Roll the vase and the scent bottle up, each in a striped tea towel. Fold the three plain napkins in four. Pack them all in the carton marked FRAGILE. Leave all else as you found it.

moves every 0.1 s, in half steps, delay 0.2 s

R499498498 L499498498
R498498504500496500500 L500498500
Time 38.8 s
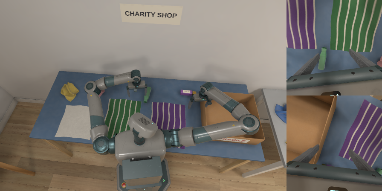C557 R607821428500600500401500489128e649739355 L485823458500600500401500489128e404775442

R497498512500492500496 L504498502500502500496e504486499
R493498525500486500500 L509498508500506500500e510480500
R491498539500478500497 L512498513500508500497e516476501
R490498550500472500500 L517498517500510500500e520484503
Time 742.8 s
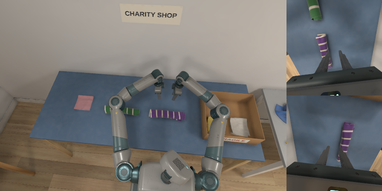C557 R551814449489599501490500401040e618767389 L524813451513599499509499600039e446763404

B501575501
B501575500
B502575500
B502575500
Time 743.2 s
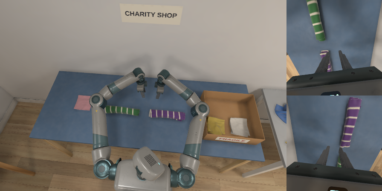C557 R523814452489599501490500401040e593767392 L495813455513599499509499600039e422763407

B502574500
B501574500
B501573501
B501572500
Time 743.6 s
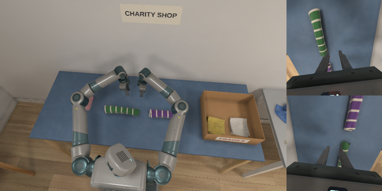C557 R486814457489599501490500401040e552767397 L458814459513599499509500600039e381763412

B502571500
B502569500
B502567500
B501566500
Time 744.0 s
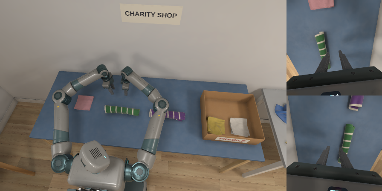C557 R455814460489599501490500401040e521767401 L427813463513599499509499600039e350763416

B501564500
B501561500
B501559501
B501556501
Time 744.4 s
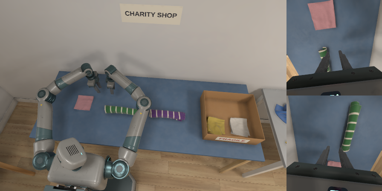C557 R430814463489599501490500401040e500767403 L402813466513599499509499600039e328763418

B501554500
B501551500
B501548500
B501544500
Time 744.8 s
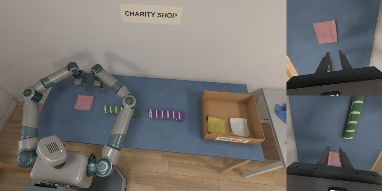C557 R403814466489599501490500401040e469767407 L375813469513599499509500600039e298763421

B501541500
B501537500
B501534500
B501530500
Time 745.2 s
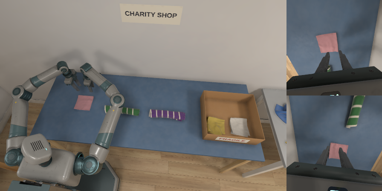C557 R384814469489599501490500401040e451767409 L357813471513599499509500600039e280763424

B501527500
B500523500
B500519500
B500514500
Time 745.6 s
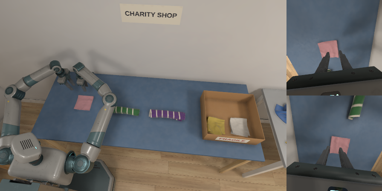C557 R373814470489599501490500401040e441767410 L346813473513599499509500600039e270763425

B500511500
B500507500
hold
hold
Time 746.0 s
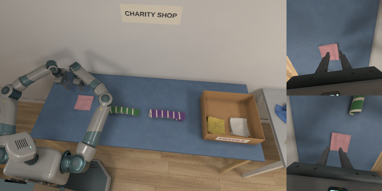C557 R367814470489599501490500401040e434767411 L340813473513599499509499600039e262763426

hold
R503506498 L506506498
R504516499 L507516500
R508530501498500501500 L516532501498500501500
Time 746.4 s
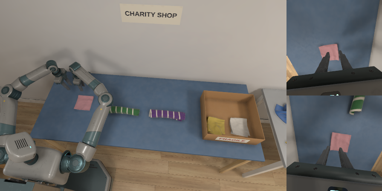C557 R368814471489599501490500401040e434767411 L340813473513599499509500600039e262763426

R512540503 L520542503
R514550505498500501500 L525552504497500500500
R512554503497500500500 L525556504497500500500
R512556503 L522558503
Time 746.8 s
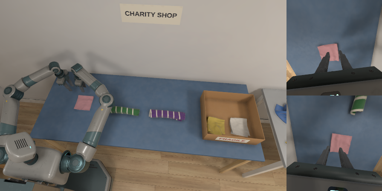C557 R370822471488599500490499401040e436771411 L343821474512599498509501600039e266768427

R511558502498500501500 L518558501498502501500
R510558500498500501500 L516560501e523532508
R508560501 L516560501498500501500e522534506
R506560501498500501500 L512560499497500500500e516536505
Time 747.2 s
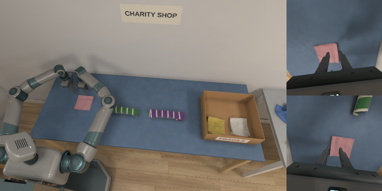C557 R371831472488599499490498401040e437776411 L347831475512599496509502600039e269773428

R504560499 L506560498e511538504
R503560498498500501500 L503562498e508540504
R500560497 L500560497500500500500e508540504
R499556498 L500558497e507534502
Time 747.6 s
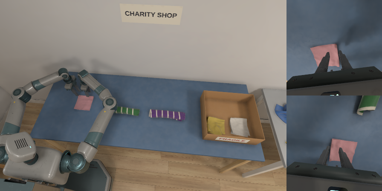C557 R373844473487599497490496401040e439785411 L349844475512599495510504599039e271780429

R498554497 L500554497
R498544497 L500544497
R500532497 L499530498
R500516497e496508501 L499516498
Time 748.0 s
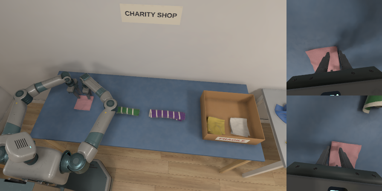C557 R373853473487599497490496401040e439789411 L349853475512599495509504599039e271784429

Re495500504
hold
hold
R500496500
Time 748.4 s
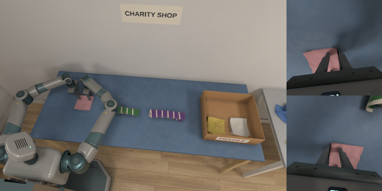C557 R373857472487599497490496401040e439791411 L349857475512599495510504599039e271788429

hold
hold
L498498497
L496498498
R499498498
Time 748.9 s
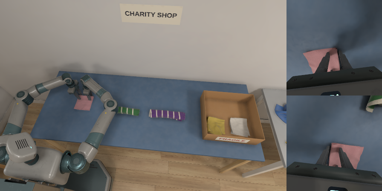C557 R373856473487599497490496401040e439791411 L349856475512599495509504599039e271787429

hold
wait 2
R498502497 L500500497
R498504497 L500504497
R498506497 L500506497
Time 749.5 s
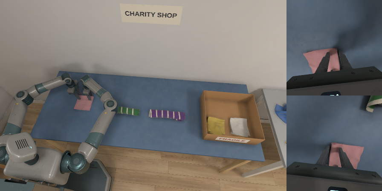C557 R373856473487599497490496401040e439791411 L349856475512599495509504599039e271787429

R499504498500500500490 L500506497500500500491
R499502498
hold
R499502498 L499502498
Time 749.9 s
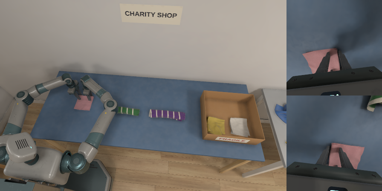C557 R372858473487599497490496401031e439792411 L349857475512599495509504599030e271788429

L500504497
R499504498 L500506497
L500508497
hold
R499504498500500500490 L500506497500500500490
hold
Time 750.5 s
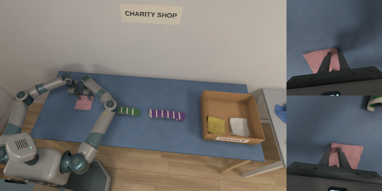C557 R372858472487599497490496401030e438792411 L349858475512599495509504599030e271788430

hold
L499504498
R500506500500500500490 L499504498500500500490
R500504500
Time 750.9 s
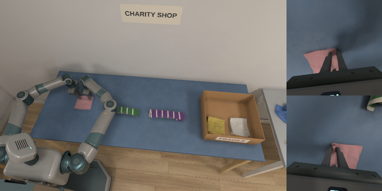C557 R372858472487599497490496401020e438792412 L349858475511599495509504599021e271788430

L499506498500500500497
hold
R502504499500500500495
R502506499500500500495 L499504498
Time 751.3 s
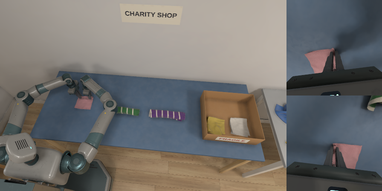C557 R372857473487599497490496401011e438792412 L349857475512599495509504599008e271788430

hold
L499504498500500500495
hold
R503504498
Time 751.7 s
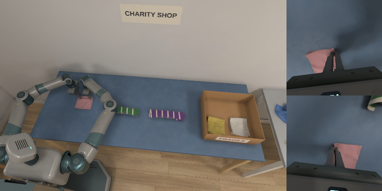C557 R372858473487599497490496401004e438792412 L349857475512599495509504599003e271789430

L496506498
hold
R503506498
hold
L497504500
hold
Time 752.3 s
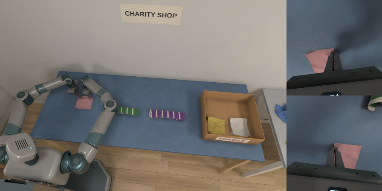C557 R372858473487599497490496401004e438792412 L349857475512599495510504599003e271789430

L497506500
hold
hold
L496504498
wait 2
L497506500
hold
R503504498
L496504498
R503506498
L496506498
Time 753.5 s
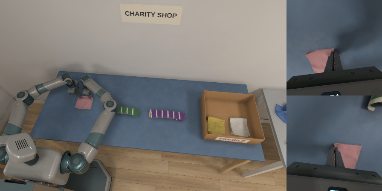C557 R372858473487599497490496401004e438792412 L349857475512599495510504599003e271789430

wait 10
L497504500
hold
L497506500
hold
hold
hold
hold
hold
L496504498
hold
L496506498
hold
hold
hold
hold
hold
hold
hold
L497504500
hold
hold
R502500496 L496500498
R502494496 L496494495
